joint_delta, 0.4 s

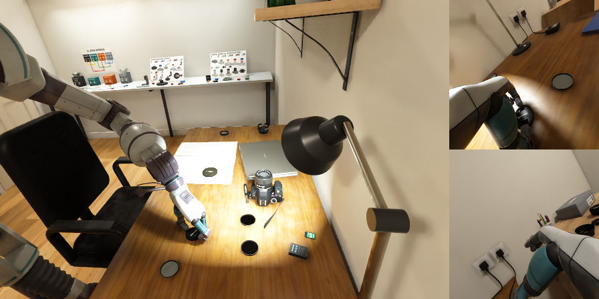R joints -16 15 37 118 50 -18 49, 460 -578 916, 88 32 -35, 39 -90 17, 119, tips 21 -14 152, 30 130 154, 6 130 155. L joints 40 51 -63 119 30 -49 22, 488 105 744, 0 1 -100, -72 69 1, 30, tips 23 -23 135, 24 -93 137, 9 -54 85. Torso joints 522. Base. Camera 571 -462 1348, 7 88 -47, 99 -13 -9

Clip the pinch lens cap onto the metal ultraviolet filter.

Ri500500500 L506505505519507483504485t501495499i501504498m500499497 B500500500
